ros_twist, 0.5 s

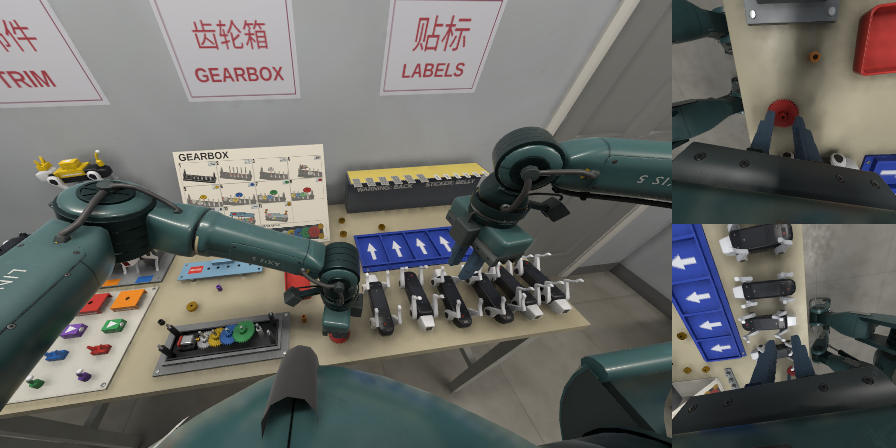R 331 -272 202, -1 0 -100, -100 -8 1, 21. L 328 -46 39, 0 1 -100, 97 -26 0, 26. Base. Head -8 42. Camera 112 -12 533, 74 -10 -67, -14 -99 0

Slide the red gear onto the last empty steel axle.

right_twist: {linear: {x: 0.000, y: 0.000, z: 0.000}, angular: {x: 0.00, y: 0.00, z: 0.00}}
right_gripper: {position: 0.021}
left_twist: {linear: {x: -0.002, y: -0.005, z: -0.037}, angular: {x: 0.00, y: 0.00, z: 0.00}}
left_gripper: {position: 0.026}
cmd_vel: {linear: {x: 0.000, y: 0.000}, angular: {z: 0.000}}
head: {pan: 0.00, tilt: 0.00}
